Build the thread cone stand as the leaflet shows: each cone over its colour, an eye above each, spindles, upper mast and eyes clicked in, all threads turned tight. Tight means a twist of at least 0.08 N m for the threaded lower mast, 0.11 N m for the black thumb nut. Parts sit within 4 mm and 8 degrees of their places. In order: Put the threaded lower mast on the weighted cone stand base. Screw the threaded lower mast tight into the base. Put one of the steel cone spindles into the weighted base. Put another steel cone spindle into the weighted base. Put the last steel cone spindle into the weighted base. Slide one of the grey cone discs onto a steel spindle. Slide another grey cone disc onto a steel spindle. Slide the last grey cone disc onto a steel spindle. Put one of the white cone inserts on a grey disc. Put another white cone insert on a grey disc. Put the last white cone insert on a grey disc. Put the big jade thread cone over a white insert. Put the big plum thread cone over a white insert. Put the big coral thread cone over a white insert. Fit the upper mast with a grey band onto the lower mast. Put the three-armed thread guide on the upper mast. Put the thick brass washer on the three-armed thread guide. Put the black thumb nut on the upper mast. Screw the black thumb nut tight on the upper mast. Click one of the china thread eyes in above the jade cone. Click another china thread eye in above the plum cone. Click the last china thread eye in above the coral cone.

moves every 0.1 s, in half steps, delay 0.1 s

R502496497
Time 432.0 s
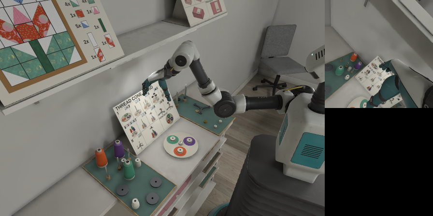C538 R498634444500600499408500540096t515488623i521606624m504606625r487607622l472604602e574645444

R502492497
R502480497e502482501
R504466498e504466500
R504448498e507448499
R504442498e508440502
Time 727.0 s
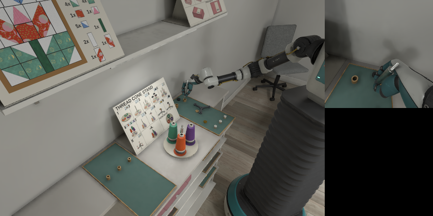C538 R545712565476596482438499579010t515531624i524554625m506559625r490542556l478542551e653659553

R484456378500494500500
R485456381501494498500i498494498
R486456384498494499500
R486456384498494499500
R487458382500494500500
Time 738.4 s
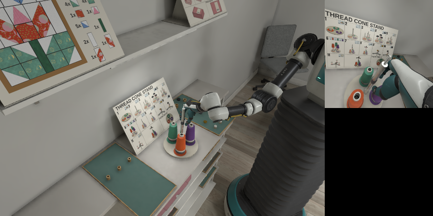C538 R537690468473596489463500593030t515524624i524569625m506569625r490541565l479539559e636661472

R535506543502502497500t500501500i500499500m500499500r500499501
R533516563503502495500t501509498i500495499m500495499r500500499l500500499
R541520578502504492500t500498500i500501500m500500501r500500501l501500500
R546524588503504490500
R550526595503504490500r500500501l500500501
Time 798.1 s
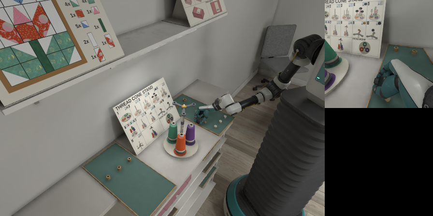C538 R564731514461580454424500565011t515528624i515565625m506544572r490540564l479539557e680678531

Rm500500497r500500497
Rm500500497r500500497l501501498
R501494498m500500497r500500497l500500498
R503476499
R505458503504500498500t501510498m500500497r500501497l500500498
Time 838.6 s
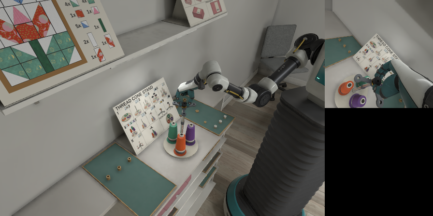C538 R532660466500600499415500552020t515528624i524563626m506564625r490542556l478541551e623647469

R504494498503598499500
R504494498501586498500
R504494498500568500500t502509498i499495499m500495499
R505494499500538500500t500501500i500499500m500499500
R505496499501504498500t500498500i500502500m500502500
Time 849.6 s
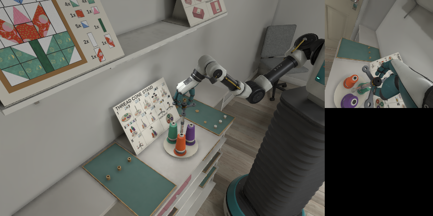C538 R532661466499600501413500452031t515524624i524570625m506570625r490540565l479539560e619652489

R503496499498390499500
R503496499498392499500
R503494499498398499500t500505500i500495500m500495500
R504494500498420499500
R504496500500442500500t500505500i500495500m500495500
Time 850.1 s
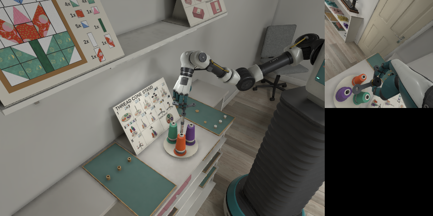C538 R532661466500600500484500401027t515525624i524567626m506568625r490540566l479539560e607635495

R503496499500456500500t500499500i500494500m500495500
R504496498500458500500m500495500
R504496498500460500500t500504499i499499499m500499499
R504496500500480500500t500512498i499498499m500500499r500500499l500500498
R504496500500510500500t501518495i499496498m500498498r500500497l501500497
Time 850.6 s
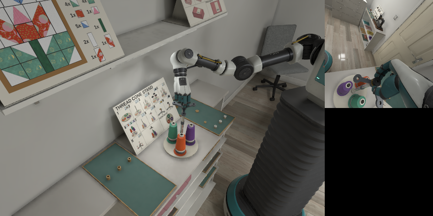C538 R532661466500600499521499402022t516525625i524563625m506563625r490540566l479539560e602619492

R504496500502538501500i499493498m500495498
R505496499500556500500t501515496i499492498m499494498r500500497l501501497
R506494497500564500500r500500497
R505494496500574500500l500500498
R505496496500590500500m500494498r500500497l500500498
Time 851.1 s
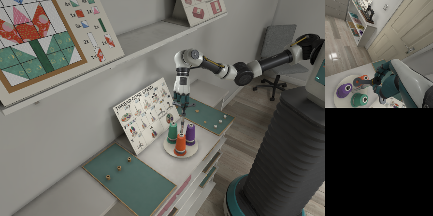C538 R532661466500600500483500401020t514528624i524563626m506563625r490540561l479540555e609639496

R504496498500602500500
R504496498500610500500t503515496r500501497l500501498
R504494498500610500500
R504496498502612501500
R504496498502610501500r499501499l500501498
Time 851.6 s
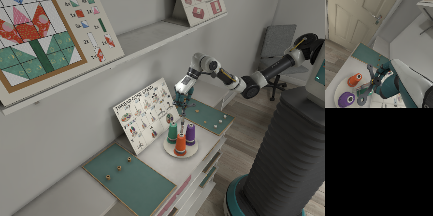C538 R532661466500600499413500451020t514528624i524563626m506563625r491541558l479541553e621653486

R505494496502610501500
R504496498503610499500
R502496497503610499500r500501499
R502494497503610499500
R503494495503612499500
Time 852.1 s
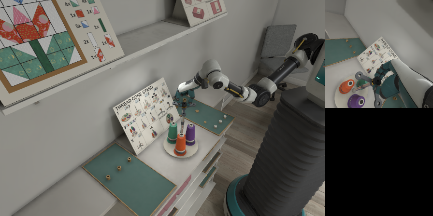C538 R532661466500600499409500541020t515529624i524563626m506564625r490542556l478542551e624649470

R502494497501606498500
R504494498501594498500
R504494498501582498500
R505494496503560499500
R504494498501532498500
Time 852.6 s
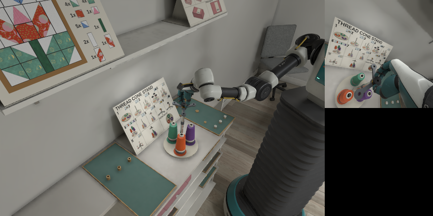C538 R532661466500600500466500594020t515529624i524563626m506564625r490542556l478542551e615631465

R504494498500510500500
Rt504514496i498491497
hold
Rt503510497i499494498m500495498
R504494498500496500500t500503500i500498500m500499500
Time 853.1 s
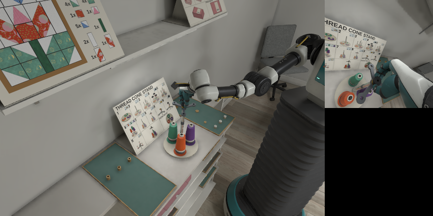C538 R532661466500600500474500597020t515529624i524564626m506564625r490542556l478542551e614629464

R504496498500492500500t499499500i500501500m500501500
R504496498500480500500t499497500i500503500m500503500
R504496498500466500500t499495500i500505500m500505500
R504496498500438500500t500496500
R503498499501416498500t500498500i500502500
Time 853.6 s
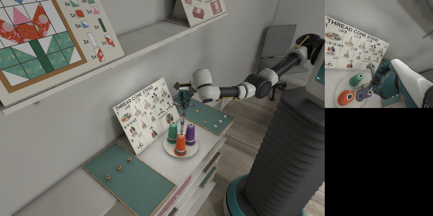C538 R532660466500600500458500591029t514525624i525568626m506568626r490542556l478542551e618637465

R504498500500400500500
R503498502500394500500i500501500r500500503l500499504
R503496502502392501500i499501500r500499504l500499503
R502496501502390501500r500498507l501498505
R503496499500390500500l500500503
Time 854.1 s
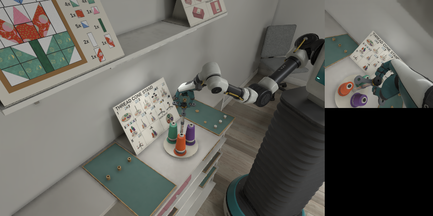C538 R532661466500600500404500528031t515523624i524570626m506570626r490542559l478541554e624652474

R503496499500390500500r500500503l500500503
R503496499500390500500r500500502l500500503
R503496499500390500500r500500502l500500502
R504496498498390499500
R505496499498392499500r500500501l501499501
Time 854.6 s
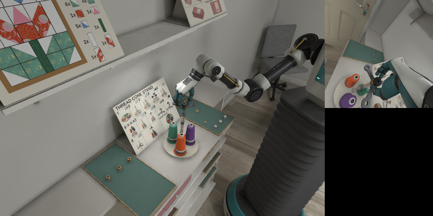C538 R532661466499600501421500439031t515523624i524570626m506570626r490541565l478540558e617650491

R503496499498392499500l501499501
R502496501498396499500t500504500i500495500m500496500
R503496499498414499500t500505500i500493500m500494500
R505496499498438499500t500505500i500493500
R505496499500454500500t500500499i500493500m500494500
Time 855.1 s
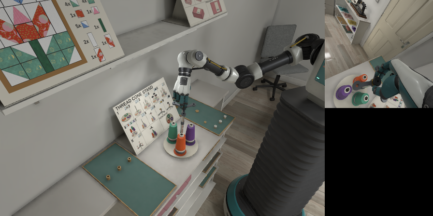C538 R532661466500600500491500400024t515526625i524565626m506565626r490541566l479539559e606633495

R503494499500458500500i500493500m500494500
R503496499501460498500t500506499i500496499m500498499
Rt501514498i499496498m500498498r500500498l500500498
R504496500502502501500t501519496i499494497m500496497r500500497
R504496500501532503500m500494497l501500497
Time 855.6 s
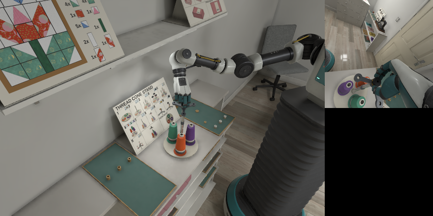C538 R532661466501600500520499402021t516527625i524563626m506563626r490540565l479539558e602621492

R505496499499552502500t500515496i498491497r500500497
R505496499500564500500r500500497l501501498
R504496498500572500500t502514496l500500498
R504496498500586500500r500500497l500500498
R504496498500600500500
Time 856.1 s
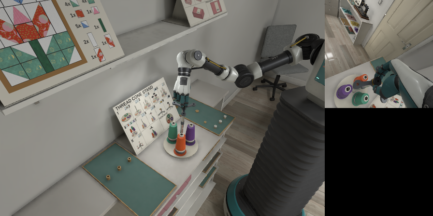C538 R532661466500600500472500404020t514528624i524562626m506563625r490540561l479539555e611643496

R504494498500608500500r500501497l500501498
R504494498500610500500
R504494498499610502500
R504494498500612500500t503514496r499501498l500501498
R504494498502612501500
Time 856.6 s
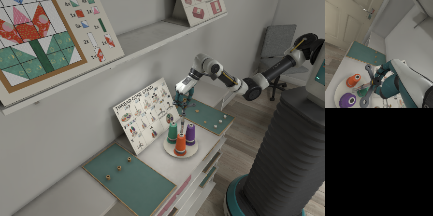C538 R532661466500600499407499464020t514528624i524562626m506564625r490541557l479540552e622654484

R504494498503612499500
R504494498503610499500
R504494498503610499500
R504494498503612499500
R504494498503608499500
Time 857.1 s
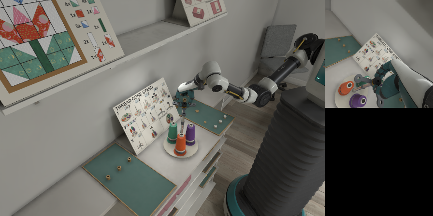C538 R532661466500600500416500554020t514528624i524563626m506564625r490542556l478541551e623647468

R504494498501596498500
R505494496501586498500
R504494498500566500500t504514497m500493497r500501500l500501500
R504494498500538500500
hold
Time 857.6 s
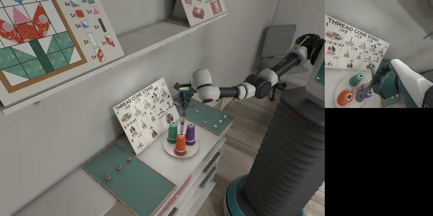C538 R532661466500600500472500596020t515528624i524563626m506564625r490542556l478542551e615630465

hold
hold
R504494498500496500500t501508498i499495498m500496498
R504494498500492500500t500501500i500499500m500499500
R504496498500480500500t500498500i500502500m500502500
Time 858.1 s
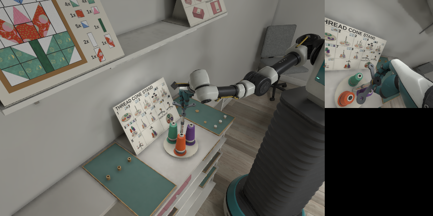C538 R532661466500600500474500596021t516528625i524564626m506564625r490543556l478542551e615630465

R504496498500466500500t500496500i500503500m500504500
R504496498500440500500t500494499i499507499m500505499r500499502l500499501
R504496498500418500500t500497500m500505500r500499504l501498503
R504498500502402501500i500503500m500502500l501498506
R503498502502396501500r500499506l501499503
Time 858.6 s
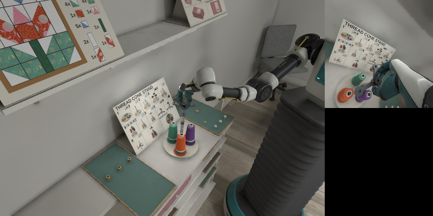C538 R532661465500600500434500575033t515523624i523571625m506571625r490541559l478541553e622644467

R503498502502390501500t500501500i500499500m500499500l500500502
R502496501500390500500i500499500r500499505l500500502
R503496499500390500500r500500502
R503496499500392500500i500499500r500500502
R504498498500392500500l500500502
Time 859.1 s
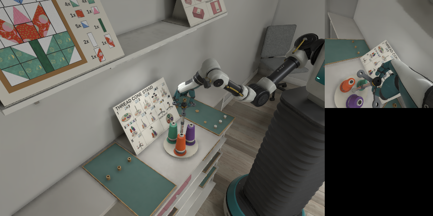C538 R532661466500600500400500492032t515523624i524570626m506570625r490540565l478540557e623654481

R504496498500390500500
R503496499498390499500
R503494499498390499500l501499501
R503496499498392499500
R503496499498394499500t500503500i500496500m500498500
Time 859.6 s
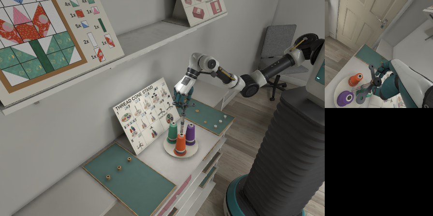C538 R532661466499600500447500415031t515524624i524570626m506570625r490540566l479539560e613645495

R504496500498414499500t500505500i500494500m500495500
R504494500498436499500i500494500m500495500
R504496500500452500500t499500500i500494500m500495500
R503496499500458500500i500494500m500495500
R502496497500460500500i500499500m500497500
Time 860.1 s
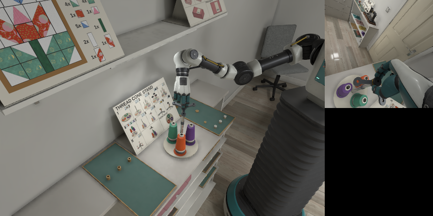C538 R532661466500600499506499400023t516525625i524563626m506564626r490540566l479539560e604627493

R503496499500474500500t500509498i499497498m500499499l500500499
R504496500502500501500t501516496i499494497m500498498r500500497l500500497
R504496500502528501500t501517496i499492498m500496498l501500497
R505496499500550500500t501512497i499493498m500497498r500500497
R505494499500562500500i498492498m500496499r500500497l501501497
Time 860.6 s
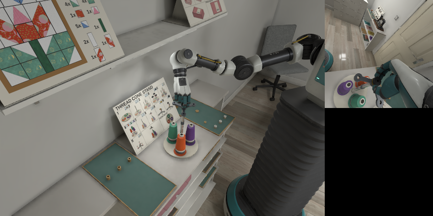C538 R532661466500600500509500400020t515528624i524563626m506563625r490540563l479539557e605630494

R505496499500572500500
R504496498500584500500t502512497r500500497l500500498
R504496498500596500500t503514497m499495498r500500497l500500498
R505496496500602500500t503515496i499490497m499494497l500500498
R504494498500604500500t503516496r500501497l500501498
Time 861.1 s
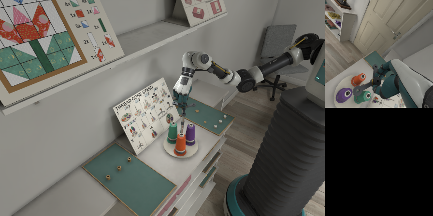C538 R532661466500600500443500418020t515528624i524563626m506563625r490540559l479540553e616649494

R504494498500602500500
R505494496500602500500l500501499
R505494496502602501500r499501499l500501499
R505494496502588501500
R505494496502554501500
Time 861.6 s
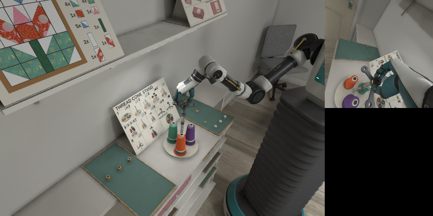C538 R532661466499600499401499490020t515528624i525563626m506563625r490541557l478541551e624654479

Rt504515496r500502499
hold
hold
R504494498501534498500
R502494497501570498500
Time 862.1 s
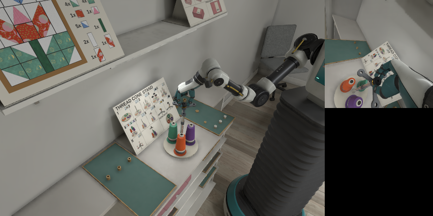C538 R532661466499600500400499507020t515528624i525563626m506564625r490543556l478541551e625653476

R503494495501590498500t505515496i497489497
R503494495503586499500
R504494498502558501500
hold
hold
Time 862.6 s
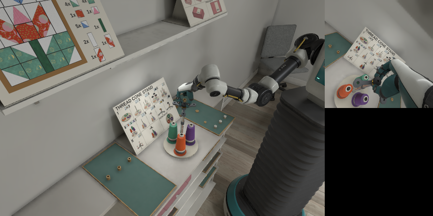C538 R532661466499600500422499563020t515528624i524563626m506563625r490543556l478541551e623647468

hold
R504494498500536500500
R502494497498570499500
R503494495500586500500
R502494497501584498500
